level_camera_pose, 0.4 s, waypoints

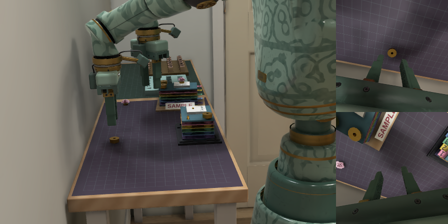R -61 305 1256, 0 100 -1, 67 -1 -74, 40. L -151 341 1062, 0 100 0, 3 0 -100, 36. Base. Camera 406, -1 30 95, 100 5 0
R485576564500600499567499426040 L462585516500600500503500400036 B500500500

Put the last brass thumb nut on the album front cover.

R469578587500600500594500466040 L462587516500600501503501400036
